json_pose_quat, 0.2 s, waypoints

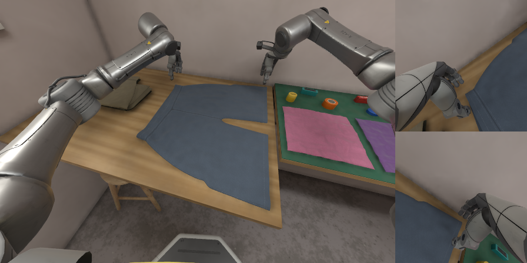R 816 -278 877, 0 0 -100, 98 -22 0, 59, tips 12 13 134, 25 88 135, 6 88 135, -11 89 131. L 825 145 877, -1 0 -100, -97 23 1, 59, tips 12 -13 134, 25 -89 135, 6 -89 135, -11 -89 131. Base. Head 3 48. Camera 136 3 1226, 67 3 -74, 5 -100 0
{"right": {"position": [0.816, -0.278, 0.877], "rotation": [0.000, -0.781, -0.624, 0.000], "gripper": 0.059, "thumb": [0.012, 0.013, 0.134], "index": [0.025, 0.088, 0.135], "middle": [0.006, 0.088, 0.135], "ring": [-0.011, 0.089, 0.131]}, "left": {"position": [0.825, 0.145, 0.877], "rotation": [0.002, 0.622, -0.783, -0.003], "gripper": 0.059, "thumb": [0.012, -0.013, 0.134], "index": [0.025, -0.089, 0.135], "middle": [0.006, -0.089, 0.135], "ring": [-0.011, -0.089, 0.131]}, "base": [0.000, 0.000, 0.000], "head": [0.049, 0.830]}

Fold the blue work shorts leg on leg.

{"right": {"position": [0.820, -0.283, 0.873], "rotation": [0.001, -0.783, -0.622, 0.000], "middle": [0.006, 0.089, 0.135]}, "left": {"position": [0.832, 0.138, 0.873], "rotation": [-0.002, 0.620, -0.785, -0.002], "thumb": [0.013, -0.013, 0.134], "middle": [0.006, -0.088, 0.135]}}
